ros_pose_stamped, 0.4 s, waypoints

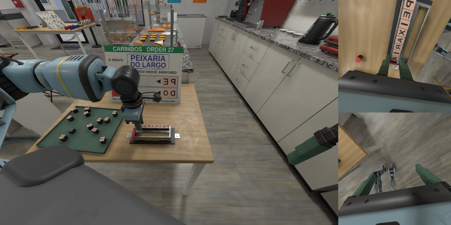R 400 -220 215, 0 0 -100, 0 -100 0, 110. L 435 269 61, 0 0 -100, -92 -40 0, 25. Base. Camera 211 33 440, 64 29 -71, 41 -91 0
right_pose: {position: {x: 0.4002, y: -0.2195, z: 0.2145}, orientation: {x: 1.000, y: 0.000, z: -0.001, w: 0.001}}
right_gripper: {position: 0.1100}
left_pose: {position: {x: 0.4354, y: 0.2689, z: 0.0610}, orientation: {x: -0.835, y: 0.550, z: -0.002, w: 0.002}}
left_gripper: {position: 0.0251}
base: {forward: 0.0000, left: 0.0000, turn_left: 0.000}

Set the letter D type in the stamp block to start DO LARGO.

right_pose: {position: {x: 0.4003, y: -0.2197, z: 0.2142}, orientation: {x: 1.000, y: 0.000, z: -0.001, w: 0.001}}
left_pose: {position: {x: 0.4297, y: 0.2818, z: 0.0773}, orientation: {x: -0.800, y: 0.600, z: -0.002, w: 0.002}}
